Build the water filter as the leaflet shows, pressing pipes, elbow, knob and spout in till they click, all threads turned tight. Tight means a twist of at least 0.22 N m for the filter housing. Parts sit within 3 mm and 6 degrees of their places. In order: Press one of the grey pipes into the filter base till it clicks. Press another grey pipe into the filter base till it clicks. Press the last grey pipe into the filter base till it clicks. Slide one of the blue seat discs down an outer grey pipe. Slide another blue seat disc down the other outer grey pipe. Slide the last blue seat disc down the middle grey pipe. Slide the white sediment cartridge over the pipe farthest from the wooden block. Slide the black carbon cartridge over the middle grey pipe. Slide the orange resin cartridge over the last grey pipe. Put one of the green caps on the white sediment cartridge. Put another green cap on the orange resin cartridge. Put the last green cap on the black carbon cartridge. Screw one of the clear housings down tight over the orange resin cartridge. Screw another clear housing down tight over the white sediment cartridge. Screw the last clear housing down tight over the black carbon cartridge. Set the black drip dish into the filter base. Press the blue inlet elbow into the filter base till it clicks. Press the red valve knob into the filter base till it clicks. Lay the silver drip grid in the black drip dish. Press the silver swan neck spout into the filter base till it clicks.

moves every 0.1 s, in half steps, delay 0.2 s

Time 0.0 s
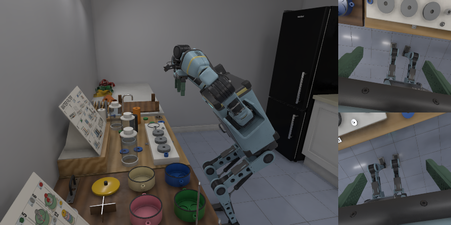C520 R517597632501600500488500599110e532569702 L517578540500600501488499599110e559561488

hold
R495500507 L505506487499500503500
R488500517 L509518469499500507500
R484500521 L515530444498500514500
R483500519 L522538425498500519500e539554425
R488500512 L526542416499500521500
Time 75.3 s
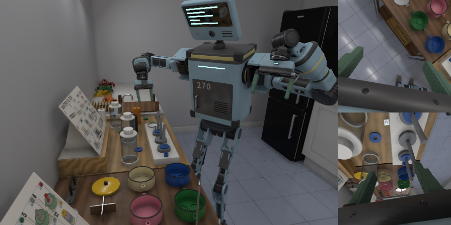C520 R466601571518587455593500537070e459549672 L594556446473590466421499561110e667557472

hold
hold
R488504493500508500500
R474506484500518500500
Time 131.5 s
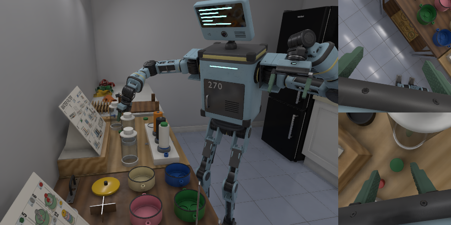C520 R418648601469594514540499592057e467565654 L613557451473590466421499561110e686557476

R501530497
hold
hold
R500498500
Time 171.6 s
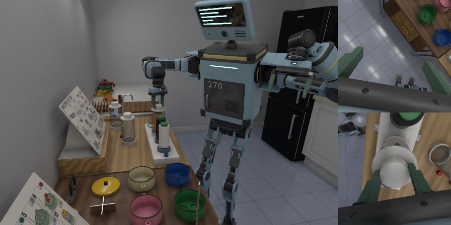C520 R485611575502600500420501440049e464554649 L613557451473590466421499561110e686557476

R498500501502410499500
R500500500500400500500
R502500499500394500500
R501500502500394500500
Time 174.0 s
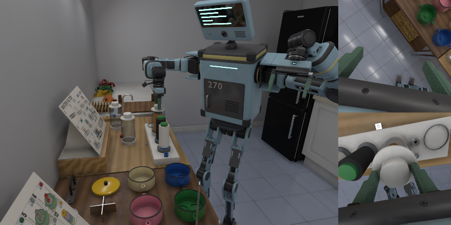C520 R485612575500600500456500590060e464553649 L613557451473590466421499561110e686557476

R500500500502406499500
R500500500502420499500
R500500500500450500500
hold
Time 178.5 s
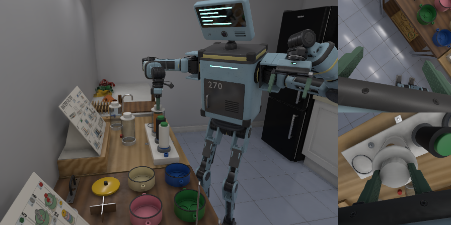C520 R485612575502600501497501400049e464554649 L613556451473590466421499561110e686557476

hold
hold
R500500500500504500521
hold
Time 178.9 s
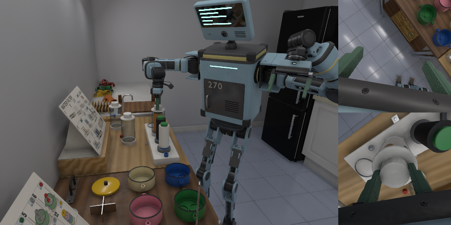C520 R485612575502600501489501401049e464554649 L613557451473590466421499561110e686557476

hold
hold
R500500500500494500500
R500500500500466500500
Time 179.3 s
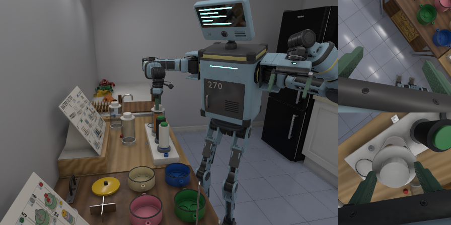C520 R485612575502600501487501401070e464554649 L613557451473590466421499561110e686557476

R500500500500436500500
R500500500500418500500
R498500501501410502500e499494498
R498500501501406502500
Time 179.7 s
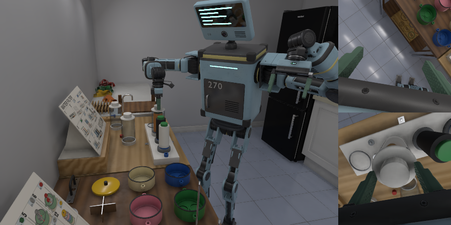C520 R485612575502600501520501402070e464555649 L613557451473590466421499561110e686557476

R499500498500406500500
R500502500502406499500
R500500500501406502500
R500500500501404502500
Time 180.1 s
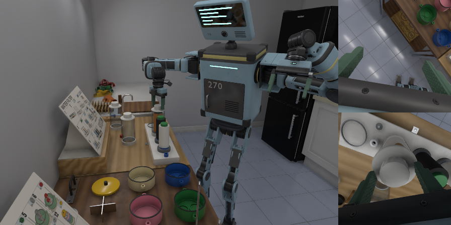C520 R485612575500600502578501437070e464554648 L613557451473590466421499561110e686557476

R500500500500406500500e500494500
R500500500502406499500
R500500500500406500500
R500500500500412500500
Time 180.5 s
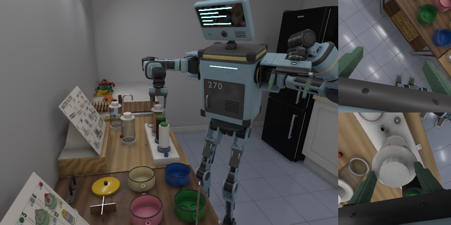C520 R485612575499600501600501503070e464554648 L613557451473590466421499561110e686557476

R500496500500424500500
R500480500500454500500
R500462500
R500442500
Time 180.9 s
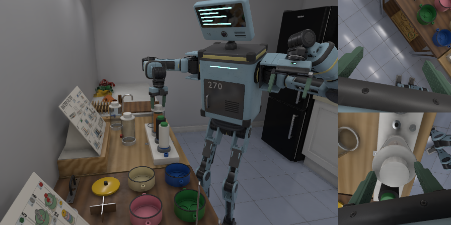C520 R485610575499600500579501561070e464554649 L613557451473590466421499561110e686557476

R500434500
R500442500e500476496
R500458500
R500476500
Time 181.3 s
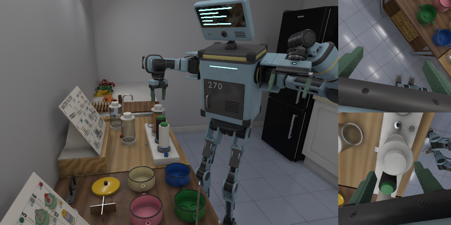C520 R485598575499600500579501562070e464550648 L613557451473590466421499561110e686557476

hold
hold
hold
B502499496
B506497483
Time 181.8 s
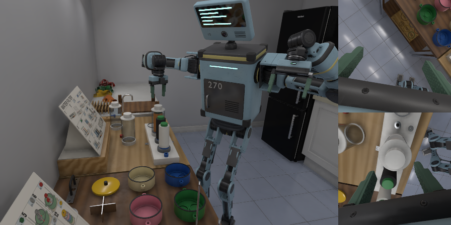C520 R485595575499600500579501561070e464548648 L613557451473590466421499561110e686557476

B512494466
B517490451
B522487440
B523487435
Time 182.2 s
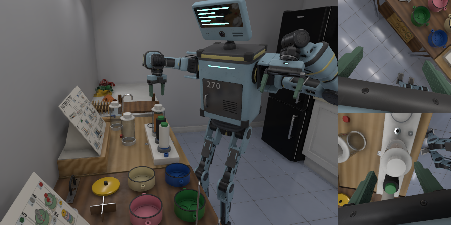C520 R481595581498600500583501556070e464548653 L600556448470590468425499566110e678557471

B523487434
B520488442
B516491454
B511494469
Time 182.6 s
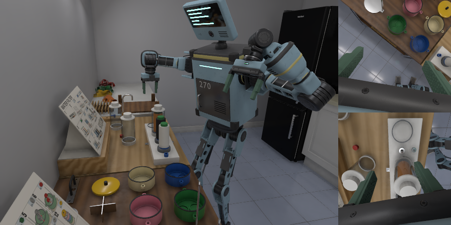C520 R469595602499600501593501537070e469548678 L557557447465590475441499581110e634557451

B505498486
hold
hold
hold
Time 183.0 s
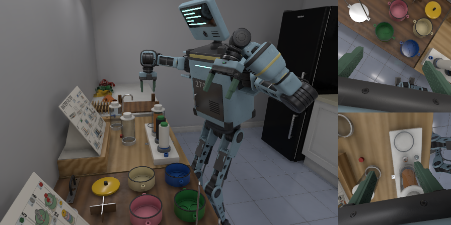C520 R467595608499600501595501532070e472548684 L546557448463590477446500584110e623557448

hold
hold
hold
hold
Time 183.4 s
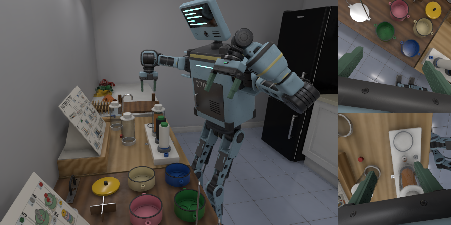C520 R467595608499600501595501532070e472548684 L546557448463590477446500584110e624557448

R489508481500496500500
R474516459500492500500
R460526440500488500500
R451530426500484500500
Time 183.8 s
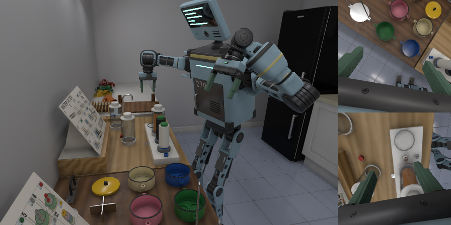C520 R465596605499600501594501534070e471549682 L547556448463590477446500584110e624557448

R450532420500484500500
R448532416500484500500
R447532419500482500500e472506418
R446532420498482501500
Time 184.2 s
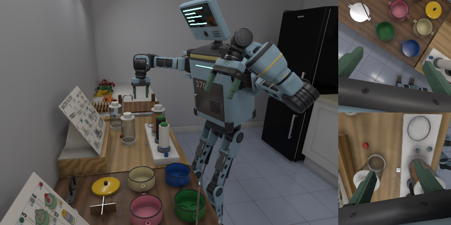C520 R454603587499600501589500545070e461552663 L546557448463590477446500584110e623557448

R447532419498484501500
R449530422498484501500
R460524440500486500500
R473518458500490500500
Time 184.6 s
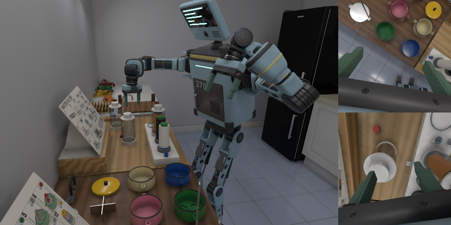C520 R444610572500600501584500555070e457553649 L546556448463590477446500584110e623557448

R484508477
hold
hold
hold
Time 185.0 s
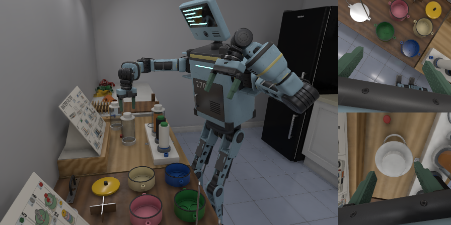C520 R438613564500600501580499560070e456555638 L546557448463590477446499584110e623557448

R500520500
R500538500498500501500
R500546500
R498538501
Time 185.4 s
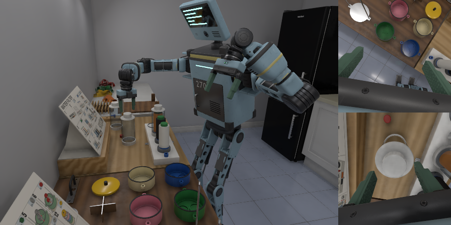C520 R439617564500600500580500560070e457557638 L546557448463590477446499584110e623557448

R500524500
hold
R500500500
R500500500499500498467
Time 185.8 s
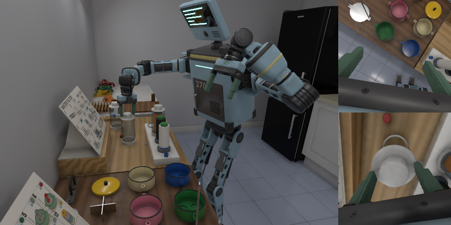C520 R438622564500600500580501560070e457560638 L546557448463590477446499584110e623557448

hold
R500500500500500500500
hold
hold
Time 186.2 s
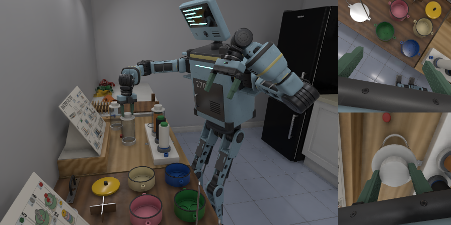C520 R438622564500600499580500560049e457560638 L546557448463590477446499584110e623557448

hold
R498476501
R500448500
R502420499
R504404498
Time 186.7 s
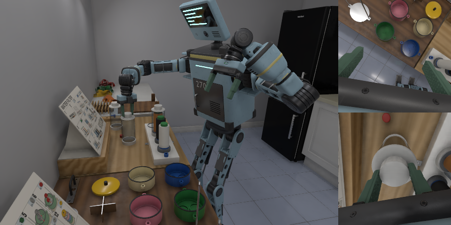C520 R438619564500600499580500560049e457557638 L546557448463590477446499584110e623557448

R506394495500498500500e500446496
R514394491500494500500
R523398484500490500500
R533406477500488500500
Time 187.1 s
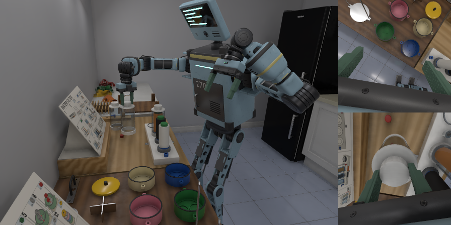C520 R439598563500600499579500561049e457547638 L546556448463590477446499584110e623557448

R546412467500484500500
R556420460500478500500
R566434453500474500500e511458455
R573446449500470500500e517448452
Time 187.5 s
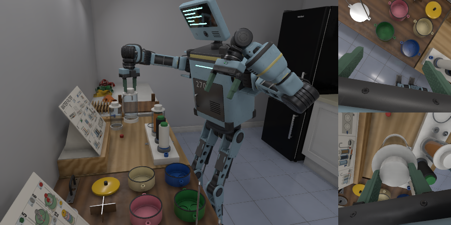C520 R446580559500600499574500568049e457540633 L546557448463590477446500584110e623557448

R579458447500468500500e519452447
R583468442500468500500
R585476441500468500500
R583476442500468500500
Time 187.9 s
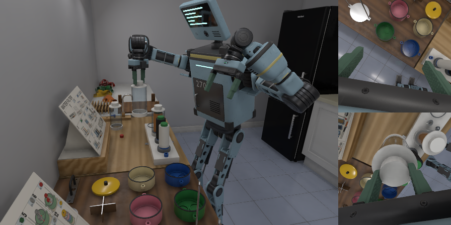C520 R464567546500600500555500584049e462529619 L546557448463590477446500584110e623557448

R585476441500466500500e532468433
R585480441500466500500e538460437
R581492443500468500500e538472437
R573510449500472500500
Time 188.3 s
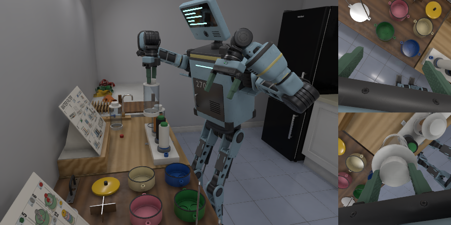C520 R482562534500600500532500595049e468523605 L546556448463590477446500584110e623557448

R546526467500482500500
R519536484500492500500
R503526496
hold
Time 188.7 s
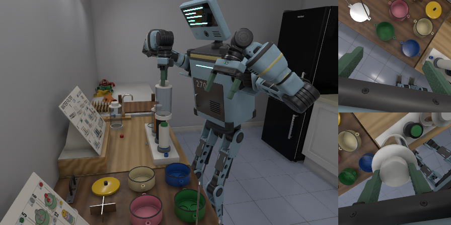C520 R495565524500600500515500599049e472524596 L547557448463590477446499584110e624557448

hold
hold
R499518498499500498500
R498540496
